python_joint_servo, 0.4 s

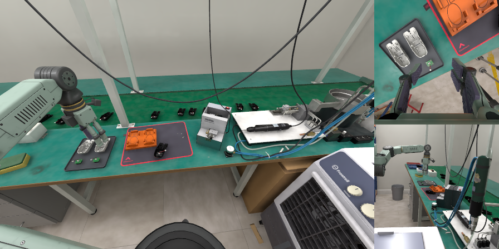R joints -82 105 82 88 75 98 21, 666 316 97, -1 -1 -100, -50 -87 1, 64. Torso joints 559. Base. Camera 240 -10 507, 75 -9 -66, -12 -99 0
arm.servo_j([-1.423, 1.831, 1.437, 1.540, 1.304, 1.715, 0.371])
arm.gripper.move(0.064)
torso.move(0.559)
base.move(0.000, 0.000, 0.000)

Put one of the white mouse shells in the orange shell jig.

arm.servo_j([-1.267, 1.811, 1.543, 1.115, 1.365, 1.703, 0.259])
